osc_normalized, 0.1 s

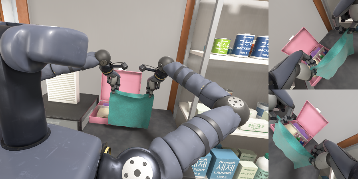R 582 -273 254, 3 1 -100, 97 26 3, 1, tips 18 40 123, 23 57 125, 6 54 124, -10 43 56, -22 41 51. L 583 -75 255, 3 -1 -100, -96 26 -3, 1, tips 14 -39 123, 23 -55 124, 6 -56 124, -10 -43 56, -22 -42 51. Base. Camera -184 -211 545, 94 3 -33, 7 -99 9

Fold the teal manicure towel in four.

[0.019, 0.001, -0.042, 0.000, 0.000, 0.000, 1.00, 0.000, 0.000, 0.000, 0.000, 0.000, 0.000, 0.000, 0.000, 0.000, 0.000, 0.000, 0.000, 0.000, 0.000, 0.000, 0.020, -0.005, -0.041, 0.000, 0.000, 0.000, 1.00, 0.000, 0.000, 0.000, 0.000, 0.000, 0.000, 0.000, 0.000, 0.000, 0.000, 0.000, 0.000, 0.000, 0.000, 0.000, 0.000, 0.000, 0.000]
